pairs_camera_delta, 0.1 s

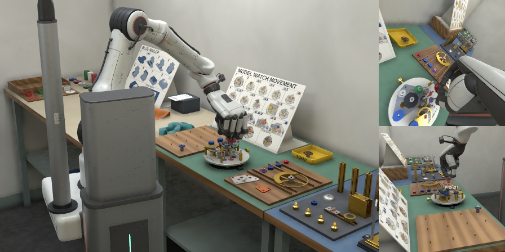R 158 52 2110, -1 94 34, 77 22 -60, 0, tips 24 52 155, 26 77 157, 9 64 90, -14 61 80, -32 60 73. Base. Camera 872, 0 -94 -34

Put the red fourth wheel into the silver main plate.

position x=+1 y=+16 z=+6 rotation rx=-0.3 ry=+0.3 rz=-0.5 grip=+1 thumb thumb_x=+2 thumb_y=+11 thumb_z=-6 index index_x=+2 index_y=-11 index_z=-6 middle middle_x=+0 middle_y=+0 middle_z=+1 ring ring_x=+0 ring_y=+0 ring_z=+0 little little_x=+1 little_y=+0 little_z=+0 | base forward=+0 left=+0 turn_left=+0.0
